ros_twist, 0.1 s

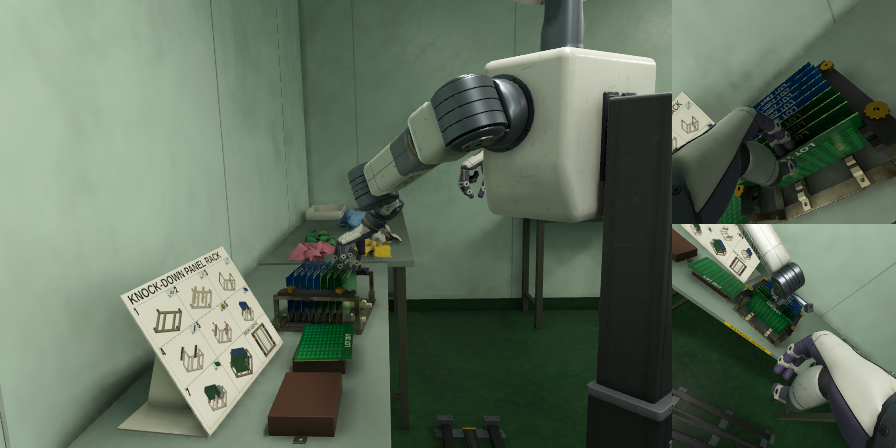R 479 -300 1175, 0 0 -100, 64 76 0, 11, tips 15 34 124, 23 60 125, 6 60 125, -10 40 66, -22 39 59. L 685 16 974, 5 6 -100, -72 -69 -7, 11, tips 16 -33 124, 24 -60 126, 6 -59 123, -10 -40 61, -22 -40 56. Base. Camera -451 847 1336, 81 -56 -16, -58 -82 -5

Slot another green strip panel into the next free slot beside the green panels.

right_twist: {linear: {x: 0.000, y: 0.000, z: 0.000}, angular: {x: 0.00, y: 0.00, z: 0.00}}
right_gripper: {position: 0.012}
right_thumb: {thumb_x: 0.000, thumb_y: 0.000, thumb_z: 0.000}
right_index: {index_x: 0.000, index_y: 0.000, index_z: 0.000}
right_middle: {middle_x: 0.000, middle_y: 0.000, middle_z: 0.000}
right_ring: {ring_x: 0.000, ring_y: 0.000, ring_z: 0.000}
right_little: {little_x: 0.000, little_y: 0.000, little_z: 0.000}
left_twist: {linear: {x: -0.030, y: -0.017, z: 0.129}, angular: {x: -0.08, y: 0.26, z: -0.27}}
left_gripper: {position: 0.014}
left_thumb: {thumb_x: 0.000, thumb_y: 0.000, thumb_z: 0.000}
left_index: {index_x: 0.000, index_y: 0.000, index_z: 0.000}
left_middle: {middle_x: 0.000, middle_y: 0.000, middle_z: 0.000}
left_ring: {ring_x: 0.000, ring_y: 0.001, ring_z: 0.015}
left_little: {little_x: 0.000, little_y: 0.000, little_z: 0.000}
cmd_vel: {linear: {x: 0.000, y: 0.000}, angular: {z: 0.00}}
